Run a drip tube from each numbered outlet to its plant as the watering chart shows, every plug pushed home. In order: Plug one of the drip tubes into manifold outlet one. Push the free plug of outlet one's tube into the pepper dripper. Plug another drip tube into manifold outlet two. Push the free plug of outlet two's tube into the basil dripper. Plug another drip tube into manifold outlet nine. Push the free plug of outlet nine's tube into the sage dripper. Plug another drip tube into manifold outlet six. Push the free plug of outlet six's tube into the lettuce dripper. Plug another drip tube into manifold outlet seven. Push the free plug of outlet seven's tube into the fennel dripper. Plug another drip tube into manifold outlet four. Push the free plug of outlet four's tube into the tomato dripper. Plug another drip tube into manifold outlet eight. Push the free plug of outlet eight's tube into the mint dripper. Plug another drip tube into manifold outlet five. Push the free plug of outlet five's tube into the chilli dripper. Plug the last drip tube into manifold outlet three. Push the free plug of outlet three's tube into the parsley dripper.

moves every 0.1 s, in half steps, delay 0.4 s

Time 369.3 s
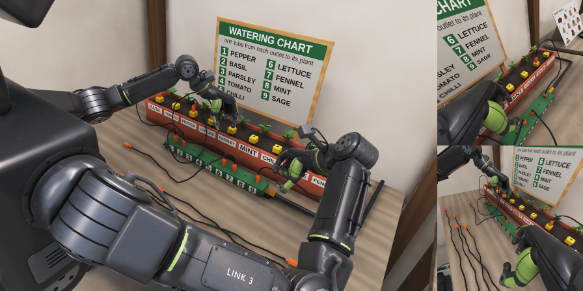C534 R546620390448585495502507600027t516518607i516575607m507544574r490540566l479539559e541609308 L514617459517595474414501448022t515479624i515427625m507457574r490460566l479461559e417601442

L497498499
hold
hold
Lt500501500i500498500
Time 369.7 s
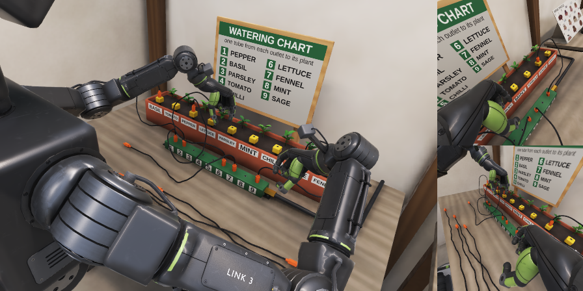C534 R546620390448585495502507600027t516518607i516575607m507544574r490540566l479539559e541609308 L513614459515596476414501448022t515479624i515427625m507457574r490460566l479461559e417600443

Lt500508502i499490502
Lt499519501i499479501
Lt500527500i500472499
Lt500525498i501477497
hold
Lt500507498
hold
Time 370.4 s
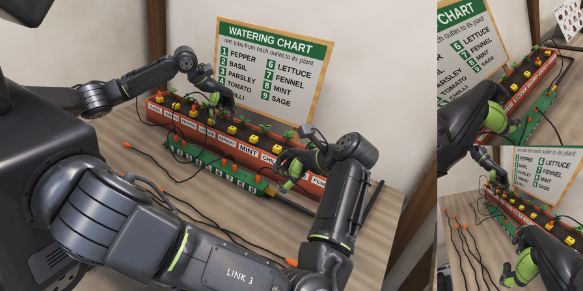C534 R546620390448585495502507600027t516518607i516575607m507544574r490540566l479539559e541609308 L513614459515596476414501449042t515491626i514412627m507457574r490460566l479461559e417600443

hold
hold
hold
hold
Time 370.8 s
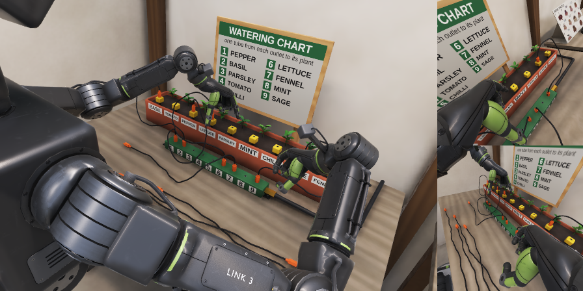C534 R546620390448585495502507600027t516518607i516575607m507544574r490540566l479539559e541609308 L513614459515596476414501449071t515511623i516394624m507457574r490460566l479461559e417600443

Rt500500501i500501502
Rt501496508i499507510
Rt503486515i498518516
Rt500476515i499524514
Rt498476509i500519507
Rt500484503
Rt498492499i500505499
hold
